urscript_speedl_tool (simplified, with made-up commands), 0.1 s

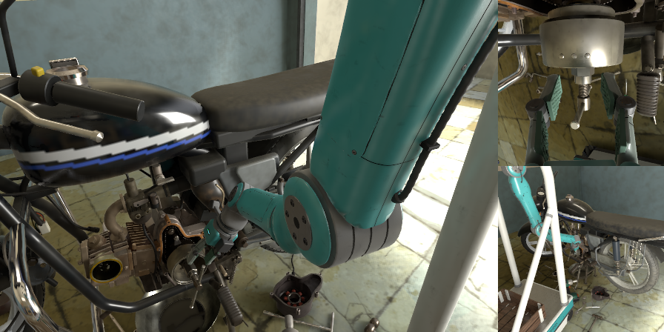R -167 614 588, -59 80 1, 73 53 42, 45. Camera 1039, -3 49 87, 100 5 0

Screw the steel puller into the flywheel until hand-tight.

speedl(in_tool([0.001, -0.026, -0.072, -0.35, 0.38, -0.07]), a=5)
rq_move(136)
